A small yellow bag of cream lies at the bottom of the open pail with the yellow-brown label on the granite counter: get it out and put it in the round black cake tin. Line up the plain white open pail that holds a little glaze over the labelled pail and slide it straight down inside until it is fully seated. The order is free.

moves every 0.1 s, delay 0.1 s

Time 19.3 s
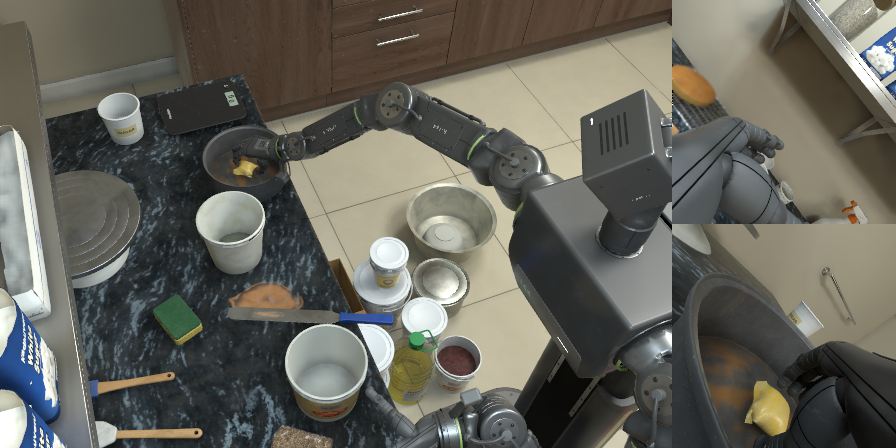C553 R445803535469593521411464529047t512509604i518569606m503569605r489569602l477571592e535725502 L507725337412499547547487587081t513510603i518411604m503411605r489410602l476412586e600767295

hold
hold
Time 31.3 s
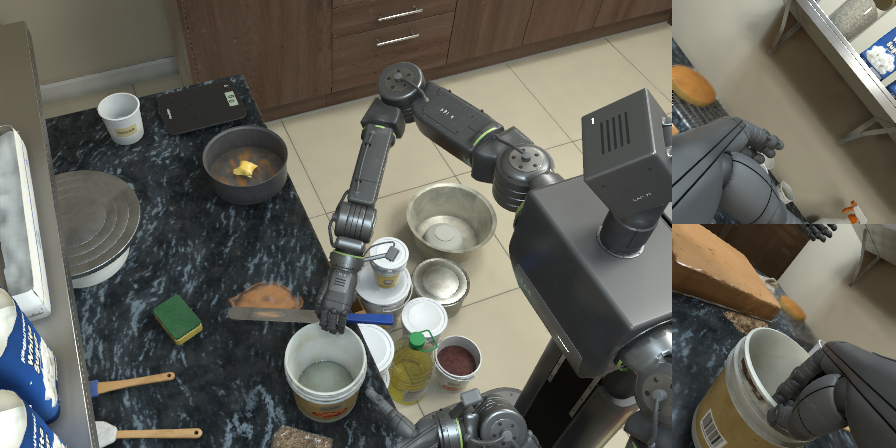C553 R503772403496597476469476408000t513534604i516545605m503545605r489548602l477541592e534715502 L507725337412499547547487587081t513510603i518411604m503411605r489410602l476412586e600766295

Rt500499500i500501500m500501500r500501500l500501500
R502497502t500498500i500502500m500502500r500502500l500502500
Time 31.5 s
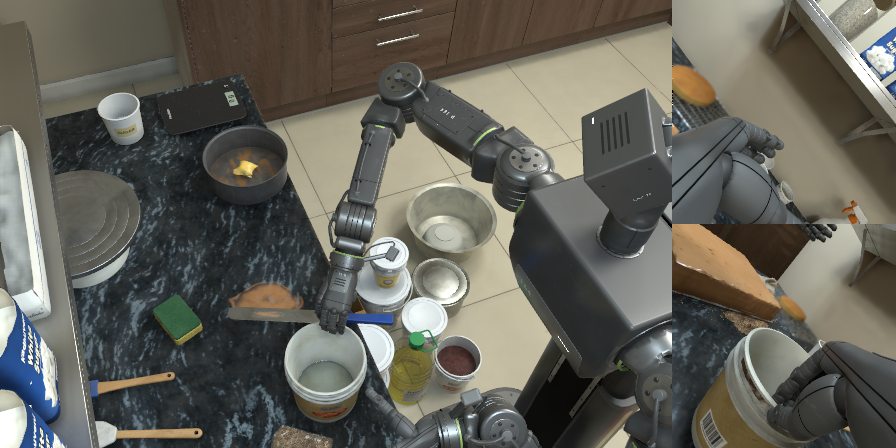C553 R503772403496597476470476408000t513533604i516546606m503545606r489548602l477541592e534715503 L507725337412499547547487587081t513510603i518411604m503411605r489410602l476412586e600766295

R502494502t500498500m500503500r500503500l500503500
R502490501501500500500t500498500i500503500m500503500r500503500l500504500
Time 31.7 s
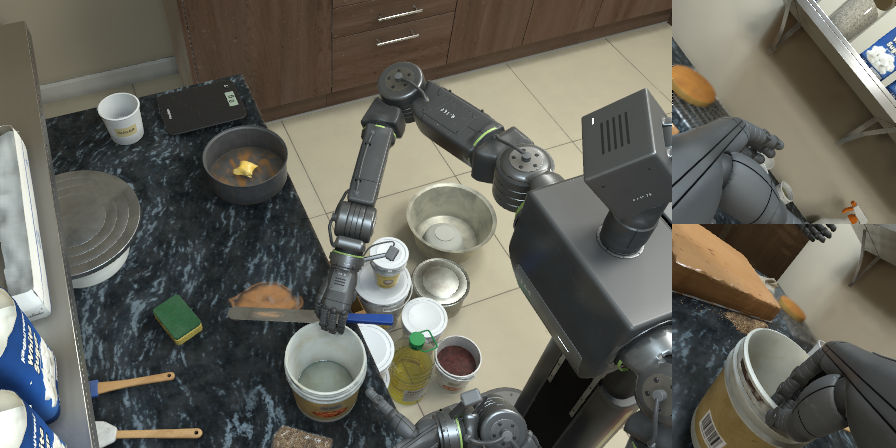C553 R503772403496597476470476408002t513532604i516547606m503546606r489549602l477542592e534715503 L507725337412499547547487587081t513510603i518411604m503411605r489410602l476412586e600766295

R502484501t500492500i500507499m500508499r500508500l500512500
R502477502t500487500i501512499m500512499r500511500l500518500
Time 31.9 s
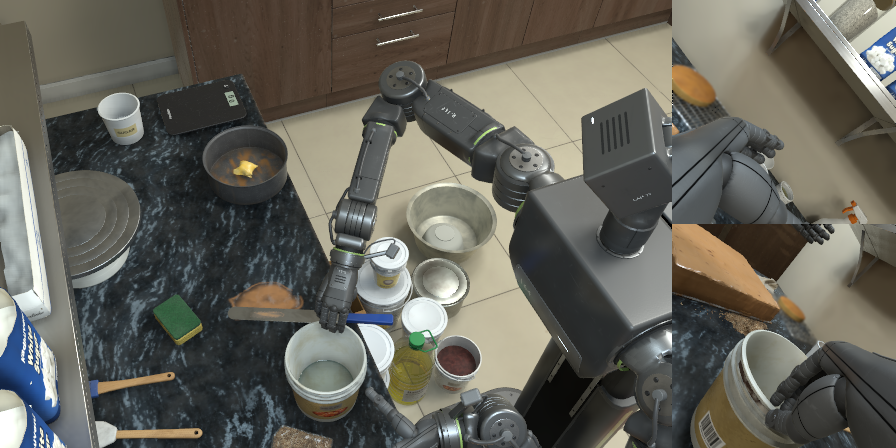C553 R503770403496597476469476408005t513531604i516548606m503548606r489551602l477544592e535714503 L507725337412499547547487587081t513510603i518411604m503411605r489410602l476412586e600766295

R504468507t500483500i501516500m500516500r500515500l500516500
R506461514t500482500i501518500m500517500r500516500l500519500
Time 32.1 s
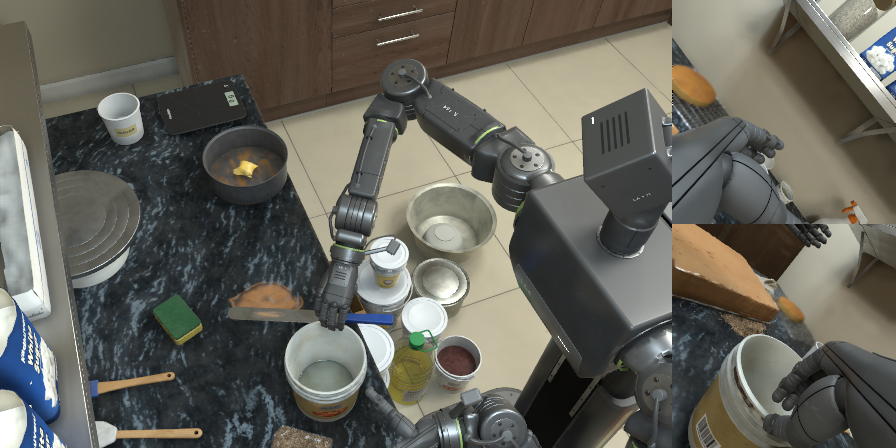C553 R503766404496597477469477408022t513522604i517557605m503557605r489559602l477558592e537713505 L507725337412499547547487587081t513510603i518411604m503411605r489410602l476412586e600766295

R510461525t500482500i501518500m500517500r501514500l500519498
R514465534t500482500i500517500m500518500r500518500l500517496
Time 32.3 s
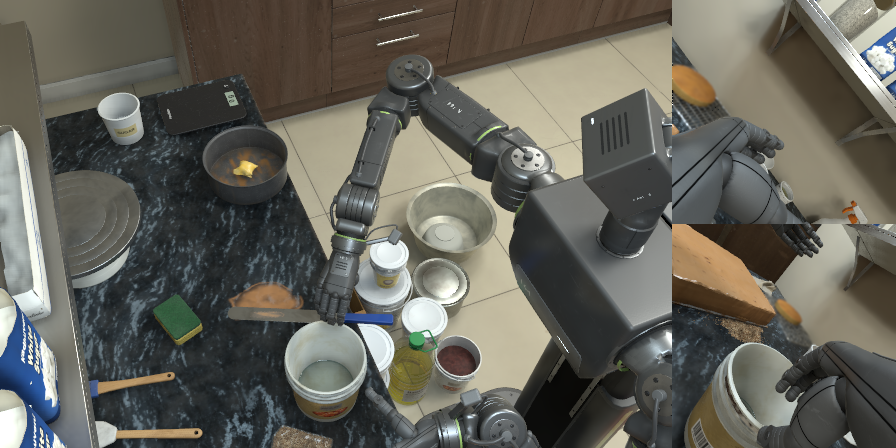C553 R504758407495597477469477408045t513511604i517569605m503568605r489570603l477570593e541711508 L507725337412499547547487587081t513510603i518411604m503411605r489410602l476412586e600766295

R514473535t500482499i500515499m500518500r500516500l500514494
R512480529t500487499m500513500
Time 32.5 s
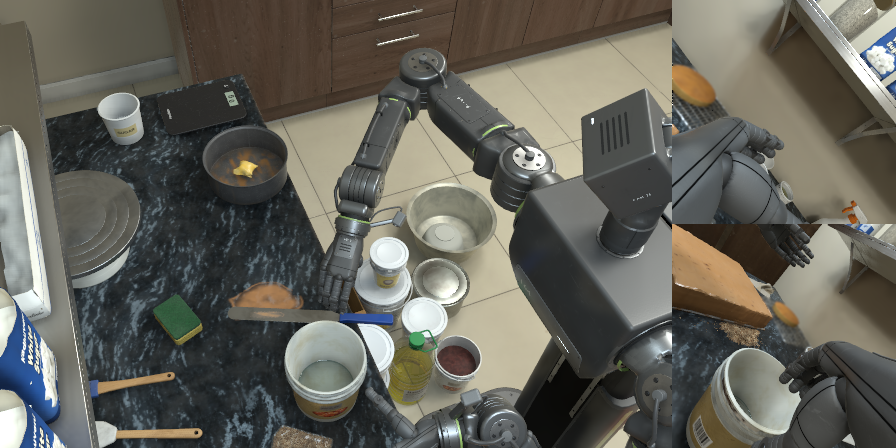C553 R506752413495597477469477408068t513499605i517580606m503580605r490581603l477581589e549711512 L507725337412499547547487587081t513510603i518411604m503411605r489410602l476412586e600766295

R507488517i500507499r500506499l500505497
R503495507
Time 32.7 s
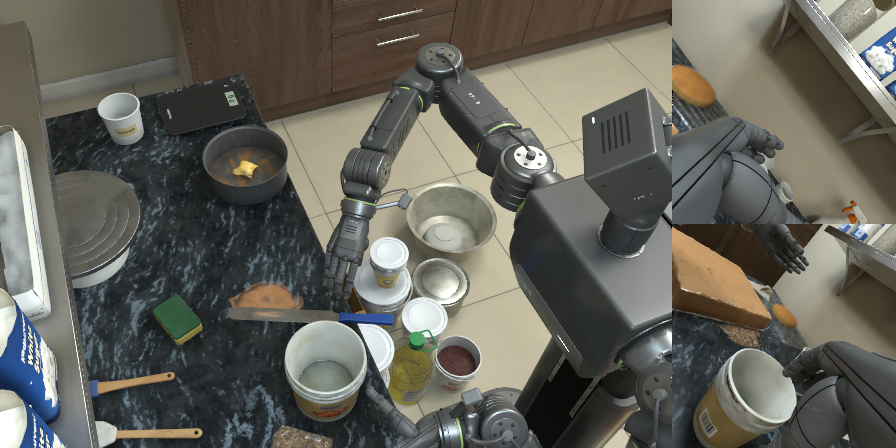C553 R508749418495597477469476408081t513491604i517586605m503588605r489588603l477586587e554711514 L507725337412499547547487587081t513510603i518411604m503411605r489410602l476412586e600766295

hold
R501500500l499502499
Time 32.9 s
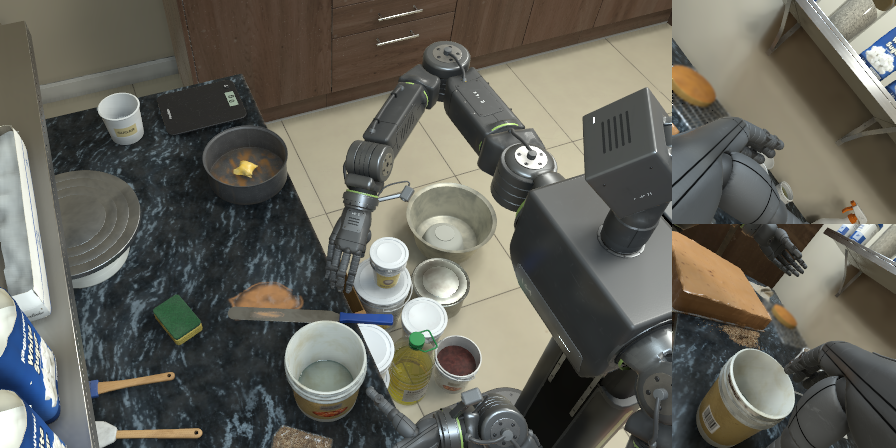C553 R508749419495597477470477408081t513490603i517589604m503589605r489589602l477586587e554711514 L507725337412499547547487587081t513510603i518411604m503411605r489410602l476412586e600766295

hold
hold
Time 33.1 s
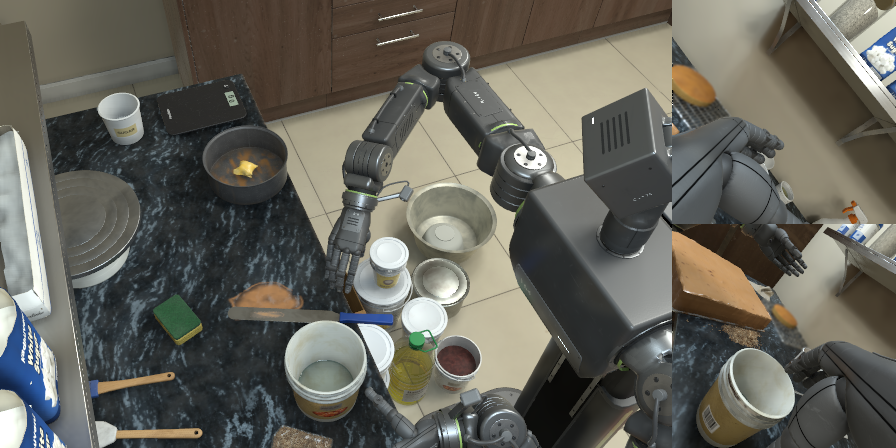C553 R508749419496597477470477408081t513490603i517590604m503589605r489590602l477586587e554711514 L507725337412499547547487587081t513510603i518411604m503411605r489410602l476412586e600766295

hold
hold
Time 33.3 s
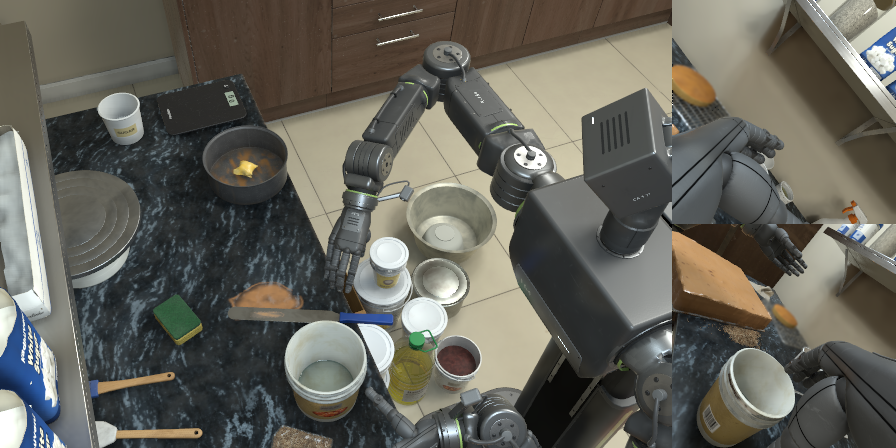C553 R508749419496597477469477408081t513490603i517589604m503589605r489590602l476587586e555711514 L507725337412499547547487587081t513510603i518411604m503411605r489410602l476412586e600766295

hold
hold
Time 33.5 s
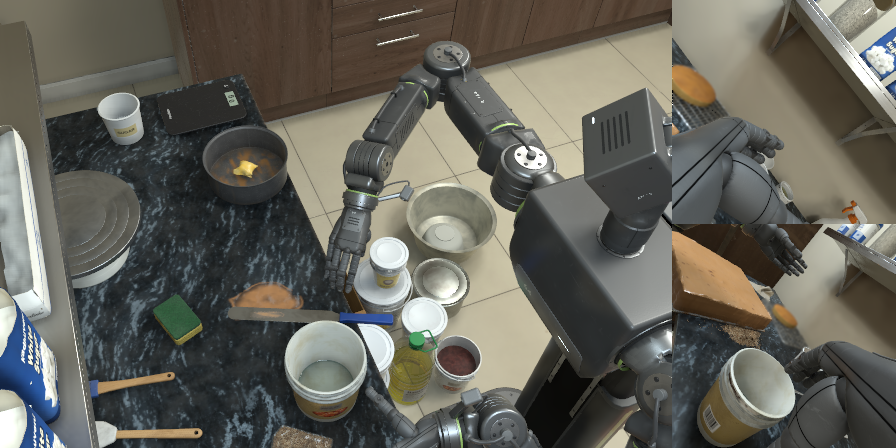C553 R508749419496597477469477408081t513489603i517589604m503589605r489590602l476588586e555711514 L507725337412499547547487587081t513510603i518411604m503411605r489410602l476412586e600766295

hold
hold
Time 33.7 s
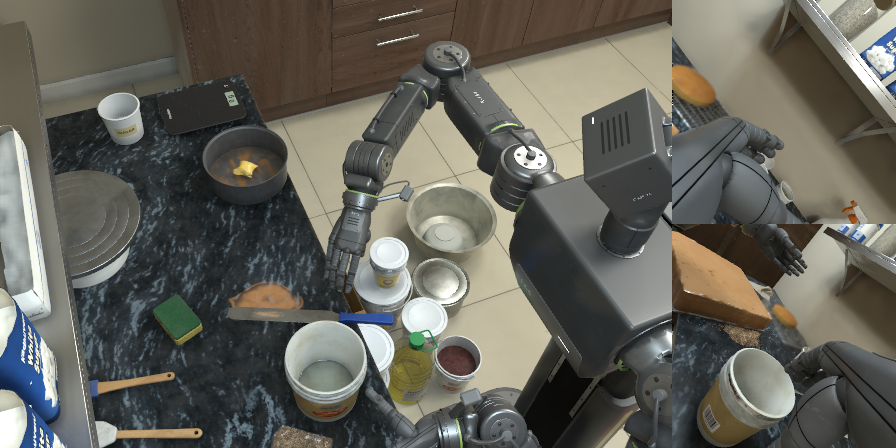C553 R508749419496597477469477408081t513489603i517589604m503589605r489590602l476588586e555711514 L507725337412499547547487587081t513510603i518411604m503411605r489410602l476412586e600766295

hold
hold
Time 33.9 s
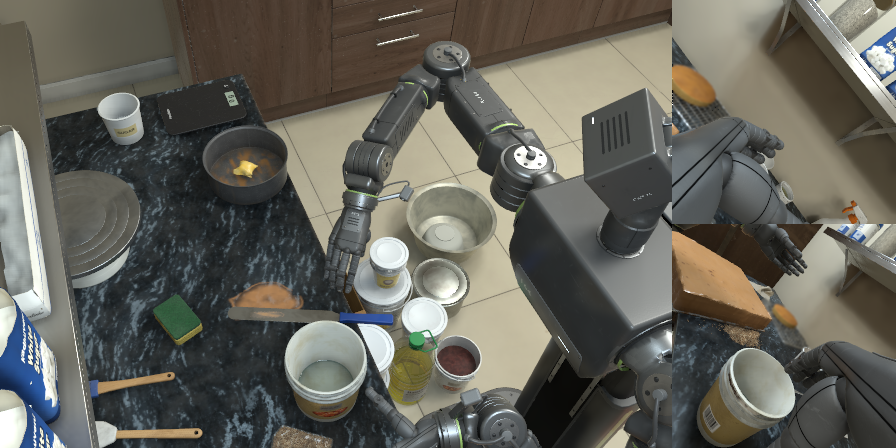C553 R508749419496597477469477408081t513489603i517589604m503589605r489590602l476588586e555711514 L507725337412499547547487587081t513510603i518411604m503411605r489410602l476412586e600766295

hold
hold
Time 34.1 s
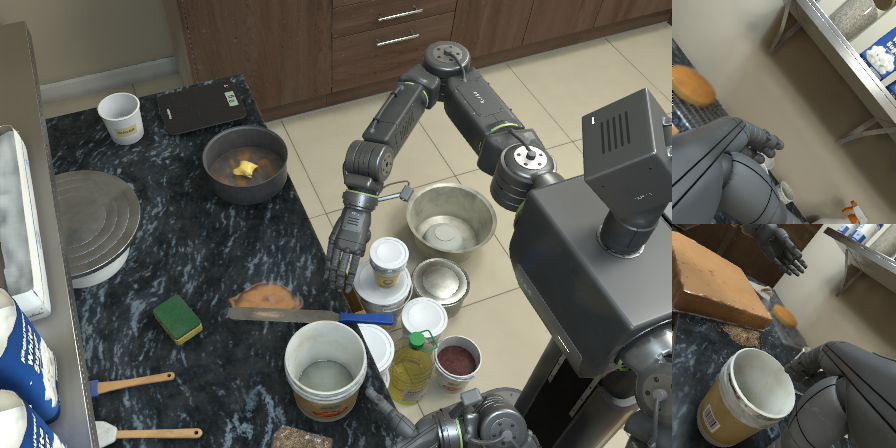C553 R508749419496597477469477408081t513489603i517589604m503589605r489590602l476588586e555711514 L507725337412499547547487587081t513510603i518411604m503411605r489410602l476412586e600766295

done
